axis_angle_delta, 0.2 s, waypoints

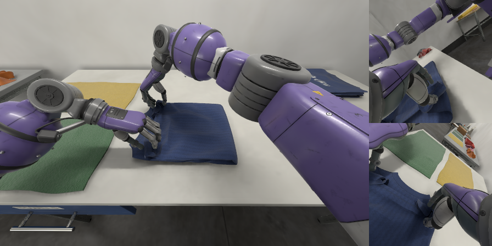R 610 106 856, -1 -21 -98, 3 98 -21, 33, tips 15 23 124, 21 71 126, 4 71 125, -13 71 122. L 412 109 855, -1 -32 -95, 3 95 -32, 32, tips 15 -23 124, 21 -70 126, 4 -71 125, -13 -71 122. Base. Head 0 46. Camera 205 0 1158, 70 0 -72, 0 -100 0

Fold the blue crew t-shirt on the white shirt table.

right position: 0.0 0.1 0.5; rotation: 1.00 -0.02 0.00 2.3; gripper: 4.0; thumb: 0.0 -0.3 0.0; index: 0.0 0.4 0.0; middle: 0.0 0.3 0.0; ring: 0.0 0.4 0.0
left position: 0.0 0.1 0.6; rotation: 1.00 -0.01 -0.09 3.1; gripper: 4.1; thumb: 0.0 0.4 0.0; index: 0.0 -0.4 0.0; middle: 0.0 -0.3 0.0; ring: 0.0 -0.3 0.0
base: 0.0 0.0 0.0
head: -0.1 0.0
